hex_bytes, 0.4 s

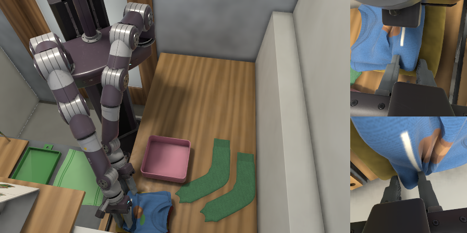R -209 1078 214, 21 81 -54, 95 -31 -9, 31. L -200 1080 343, 33 69 -64, -86 50 9, 31. Base. Camera 1957, -1 83 56, 100 1 0

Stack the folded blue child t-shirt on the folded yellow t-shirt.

7EF7C57E28547FE7C88C581D8437E47958047A48CE800800800
